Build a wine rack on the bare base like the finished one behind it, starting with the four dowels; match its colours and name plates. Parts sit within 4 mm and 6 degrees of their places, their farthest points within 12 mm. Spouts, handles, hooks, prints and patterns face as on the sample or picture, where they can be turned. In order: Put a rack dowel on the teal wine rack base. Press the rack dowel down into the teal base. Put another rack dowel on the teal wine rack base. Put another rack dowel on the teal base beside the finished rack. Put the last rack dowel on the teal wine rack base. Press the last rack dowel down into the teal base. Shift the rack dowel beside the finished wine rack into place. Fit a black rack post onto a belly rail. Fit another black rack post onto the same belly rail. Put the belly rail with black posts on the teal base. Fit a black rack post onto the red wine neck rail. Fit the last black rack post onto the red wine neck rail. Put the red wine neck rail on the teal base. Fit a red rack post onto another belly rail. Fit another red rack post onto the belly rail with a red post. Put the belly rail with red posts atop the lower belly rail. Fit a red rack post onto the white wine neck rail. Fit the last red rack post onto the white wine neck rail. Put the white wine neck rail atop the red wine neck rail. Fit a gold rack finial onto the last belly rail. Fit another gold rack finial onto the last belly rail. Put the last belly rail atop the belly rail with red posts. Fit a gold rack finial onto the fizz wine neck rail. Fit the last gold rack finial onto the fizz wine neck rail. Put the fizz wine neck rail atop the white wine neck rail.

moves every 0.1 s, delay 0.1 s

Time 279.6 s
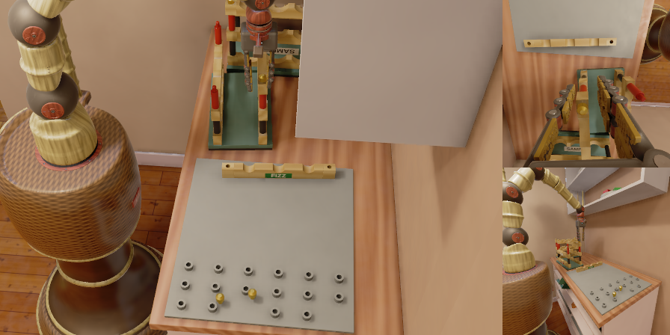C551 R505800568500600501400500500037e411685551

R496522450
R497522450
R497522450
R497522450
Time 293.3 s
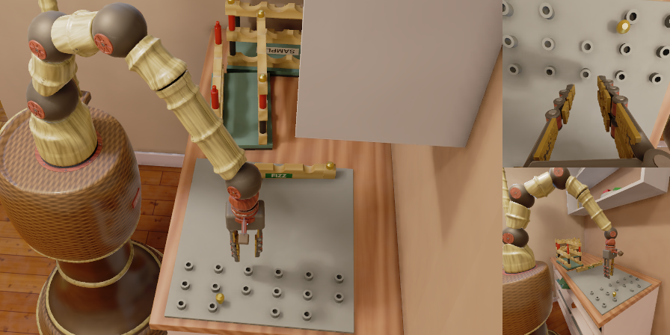C551 R494852468501600501400501500038e432707508

R468504457
R470506461
R478507471
R486507483
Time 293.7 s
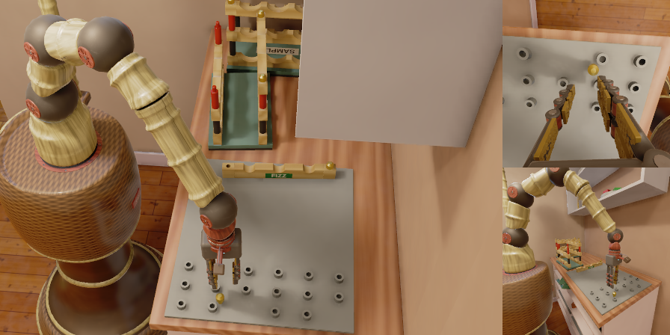C551 R481855450501600501400501500038e426708498

R494504493
hold
hold
hold
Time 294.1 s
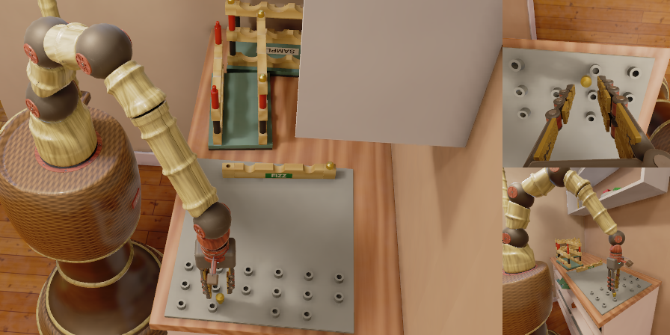C551 R478857447500600500400500500038e425710495

hold
hold
R500498502
R500498503
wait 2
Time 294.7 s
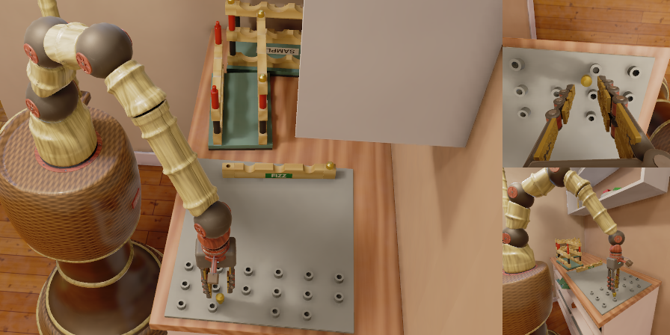C551 R478857447500600500400500500038e425710495

hold
R499507498
R499515497
R499519498
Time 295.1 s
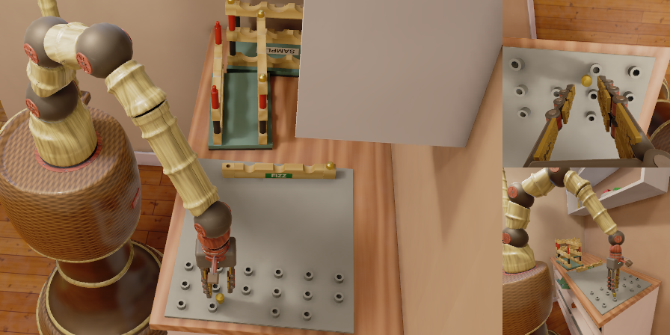C551 R479858447500600500400500500038e426710495

R500516499500500500500
R499509500
hold
hold
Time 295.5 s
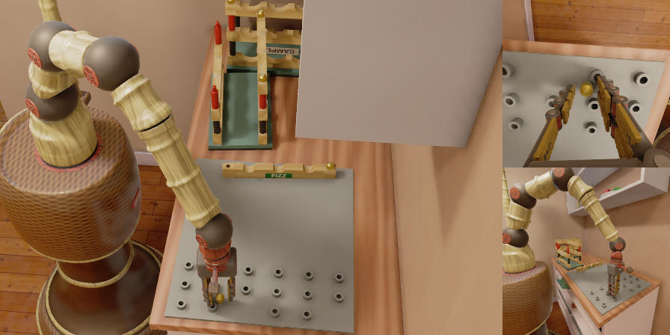C551 R478866446500600501400500500038e429715491

R500497502500500500462
hold
hold
hold
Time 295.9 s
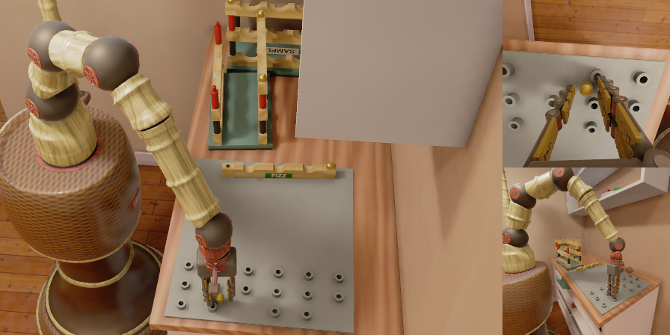C551 R478865446500600500400500500038e429715492

hold
hold
hold
hold
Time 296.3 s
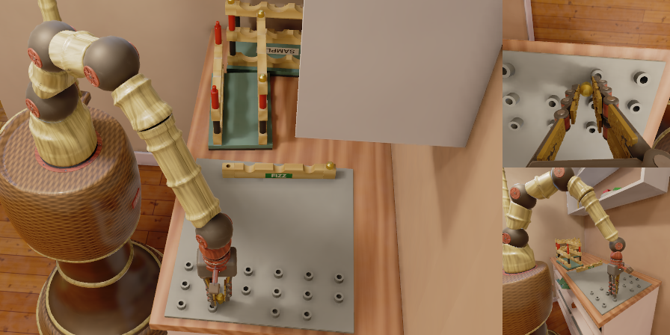C551 R478865446500600501400500500020e429715492

hold
hold
R499490501
R499482502
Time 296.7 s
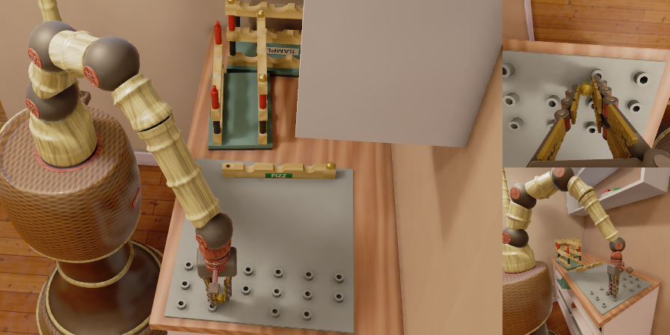C551 R478865446500600501400500500020e429715492

R499480507
R499484515
R500486529
R501488542
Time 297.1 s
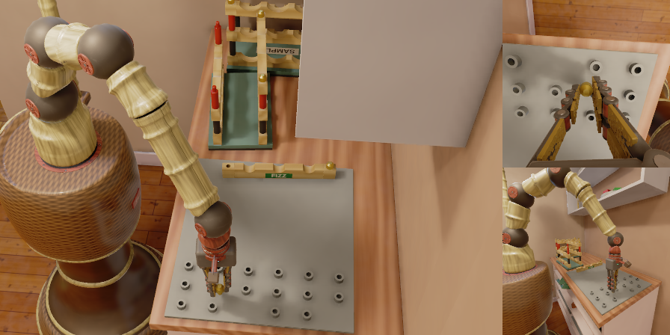C551 R478858450500600500400500500020e426710495

R501490551
R501491555
R500493555
R501494555
